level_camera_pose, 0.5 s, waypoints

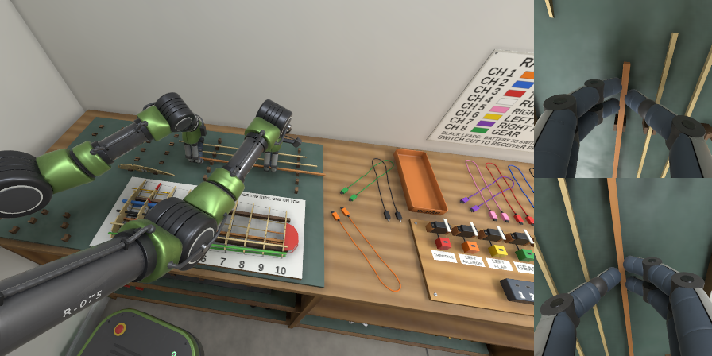R 37 608 530, -2 99 -11, -14 -12 -98, 2, tips 0 -11 146, 12 9 146, -12 9 147. L -211 610 565, -1 100 -4, 14 4 99, 2, tips 0 10 146, 12 -9 147, -12 -9 147. Base. Camera 650, 3 79 62, 100 -4 0
R509652383498599489486488402002t500500500i500500500m500500500 L447652391499600496514504599002t500500500i500500500m500500500 B500500500

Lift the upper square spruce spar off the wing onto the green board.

R509652382498599489486488402008t500496500i500504500m500504500 L447653391499600496514504599009t500504500i500496500m500495500
